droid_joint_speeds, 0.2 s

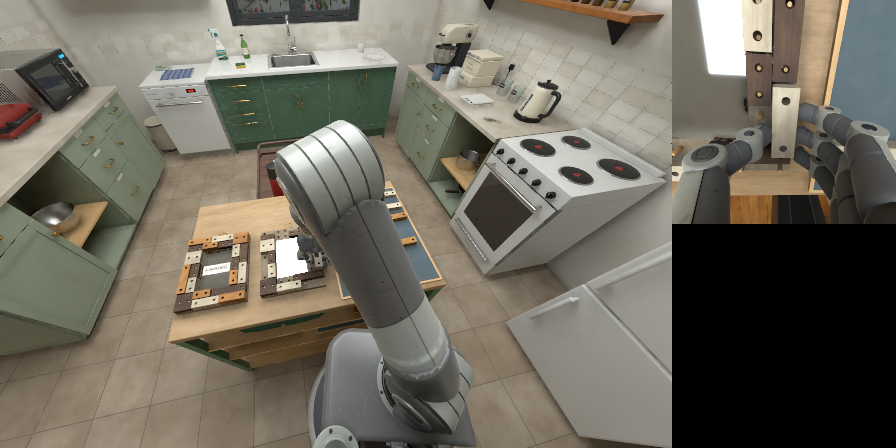R joints -52 32 -21 119 5 38 87, 450 248 61, 1 -5 -100, 25 -97 5, 24, tips 0 -25 176, 30 23 178, 0 22 179, -30 23 178. Torso joints 832. Base. Camera 16 160 815, 63 3 -78, 4 -100 0

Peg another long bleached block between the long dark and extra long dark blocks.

[0.02, 0.06, 0.03, 0.00, 0.05, -0.07, 0.00, 0.94, 0.000, 0.000, 0.000, 0.000, 0.000, 0.000, 0.000, 0.000, 0.000, 0.000, 0.000, 0.000, 0.000, 0.000, 0.000, 0.00]
